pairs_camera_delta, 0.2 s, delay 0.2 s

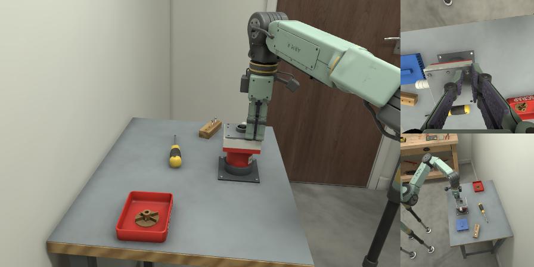R 138 -7 807, -4 91 42, -20 41 -89, 15. Base. Camera 473, 4 -90 -43

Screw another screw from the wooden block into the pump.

position x=+1 y=+2 z=-5 rotation rx=+2.3 ry=-50.7 rz=-23.5 | base forward=+0 left=+0 turn_left=+0.0
